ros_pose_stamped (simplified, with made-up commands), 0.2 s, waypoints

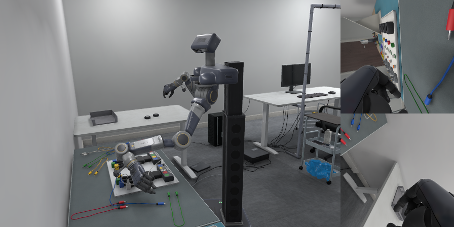R 322 -446 1075, 20 -61 -76, 95 31 0, 11, tips 15 28 124, 15 65 125, 6 44 74, -10 40 66, -21 39 59. L 371 560 840, -78 1 -62, -1 -100 0, 12, tips 15 -28 124, 15 -66 126, 7 -43 74, -10 -40 66, -21 -39 60. Base. Camera 253 1559 1451, 2 -97 -25, -100 -1 -4
right_pose: {position: {x: 0.3217, y: -0.4456, z: 1.0752}, orientation: {x: 0.552, y: 0.760, z: -0.203, w: 0.278}}
right_gripper: {position: 0.0113}
right_thumb: {thumb_x: 0.0150, thumb_y: 0.0281, thumb_z: 0.1243}
right_index: {index_x: 0.0151, index_y: 0.0652, index_z: 0.1253}
right_middle: {middle_x: 0.0061, middle_y: 0.0436, middle_z: 0.0743}
right_ring: {ring_x: -0.0102, ring_y: 0.0401, ring_z: 0.0658}
right_little: {little_x: -0.0213, little_y: 0.0387, little_z: 0.0592}
left_pose: {position: {x: 0.3709, y: 0.5600, z: 0.8401}, orientation: {x: -0.900, y: 0.002, z: 0.436, w: 0.003}}
left_gripper: {position: 0.0116}
left_thumb: {thumb_x: 0.0148, thumb_y: -0.0279, thumb_z: 0.1241}
left_index: {index_x: 0.0153, index_y: -0.0658, index_z: 0.1256}
left_middle: {middle_x: 0.0065, middle_y: -0.0433, middle_z: 0.0740}
left_ring: {ring_x: -0.0096, ring_y: -0.0400, ring_z: 0.0658}
left_little: {little_x: -0.0210, little_y: -0.0389, little_z: 0.0598}
base: {forward: 0.0000, left: 0.0000, turn_left: 0.000}

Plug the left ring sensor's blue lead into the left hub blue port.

right_pose: {position: {x: 0.3220, y: -0.4458, z: 1.0750}, orientation: {x: 0.552, y: 0.759, z: -0.203, w: 0.278}}
right_gripper: {position: 0.0112}
right_thumb: {thumb_x: 0.0153, thumb_y: 0.0284, thumb_z: 0.1244}
right_index: {index_x: 0.0148, index_y: 0.0654, index_z: 0.1252}
right_middle: {middle_x: 0.0061, middle_y: 0.0438, middle_z: 0.0737}
right_ring: {ring_x: -0.0103, ring_y: 0.0400, ring_z: 0.0657}
right_little: {little_x: -0.0209, little_y: 0.0387, little_z: 0.0592}
left_pose: {position: {x: 0.3668, y: 0.5638, z: 0.8134}, orientation: {x: -0.899, y: -0.033, z: 0.436, w: -0.015}}
left_gripper: {position: 0.0121}
left_thumb: {thumb_x: 0.0144, thumb_y: -0.0276, thumb_z: 0.1245}
left_index: {index_x: 0.0152, index_y: -0.0662, index_z: 0.1255}
left_middle: {middle_x: 0.0065, middle_y: -0.0435, middle_z: 0.0736}
left_ring: {ring_x: -0.0097, ring_y: -0.0402, ring_z: 0.0650}
left_little: {little_x: -0.0208, little_y: -0.0388, little_z: 0.0599}
